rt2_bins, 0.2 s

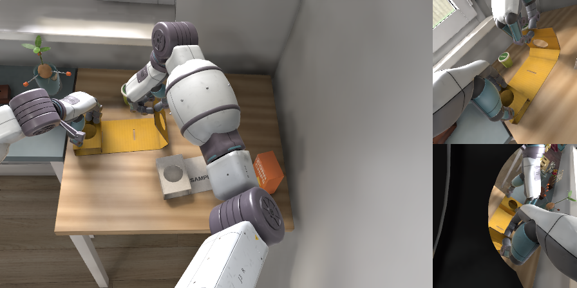R 683 13 112, 13 -26 -96, -41 86 -29, 0, tips 24 48 133, 28 66 136, 9 55 79. L 588 178 59, 0 0 -100, -100 4 0, 63, tips 22 -17 153, 30 -100 155, 6 -100 154. Base. Camera 74 -228 1051, 52 5 -86, 29 -95 12

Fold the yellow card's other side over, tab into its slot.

0 125 134 128 102 116 128 255 128 128 128 128 128 128 128 128 128 128 128 128 128 128 128 122 128 128 128 128 128 128 128 128 128 128 128 128
